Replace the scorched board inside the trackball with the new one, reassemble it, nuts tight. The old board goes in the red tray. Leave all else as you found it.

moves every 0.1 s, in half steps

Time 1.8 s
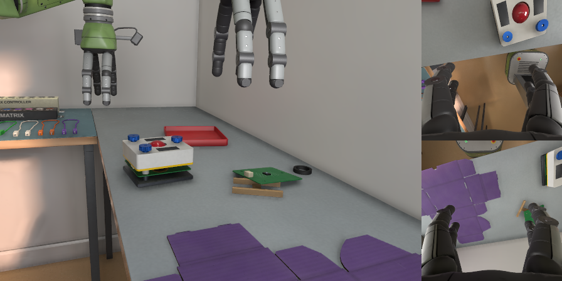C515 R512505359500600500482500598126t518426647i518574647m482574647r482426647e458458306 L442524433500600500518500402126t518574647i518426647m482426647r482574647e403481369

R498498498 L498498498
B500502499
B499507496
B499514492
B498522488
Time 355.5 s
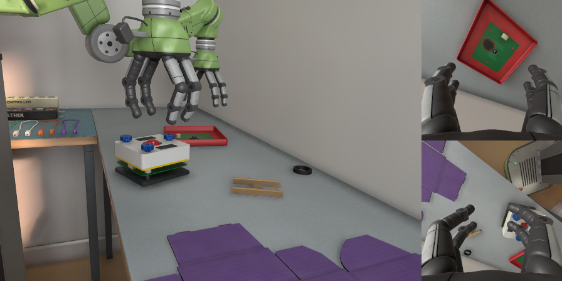C515 R481524388500600500416500555059t518462647i518537647m482538647r482462647e408480372 L497535508500600500430500572126t518573647i518427647m482427647r482573647e432497474

hold
hold
hold
hold
hold
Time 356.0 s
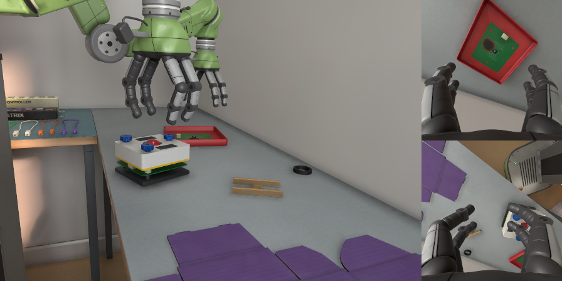C515 R481524388500600500416500555059t518462647i518537647m482538647r482462647e408480372 L497535508500600500430500572126t518573647i518427647m482427647r482573647e432497474

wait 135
R498498498
done
